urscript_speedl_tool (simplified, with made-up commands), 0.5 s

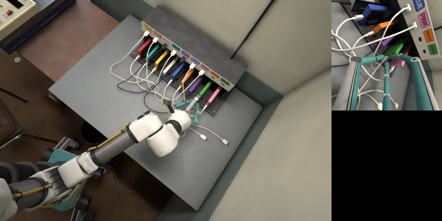R 188 783 296, 51 54 67, 85 -42 -31, 17, tips 0 -15 199, 13 7 199, -13 7 200. Base. Camera 841, 8 95 31, 100 -8 0

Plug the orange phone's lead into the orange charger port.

speedl(in_tool([-0.006, -0.004, 0.005, 0.00, 0.02, 0.01]), a=5)
rq_move(230)
set_thumb([0.000, 0.000, 0.000])
set_index([0.000, 0.000, 0.000])
set_middle([0.000, 0.000, 0.000])
set_base([0.000, 0.000, 0.000])
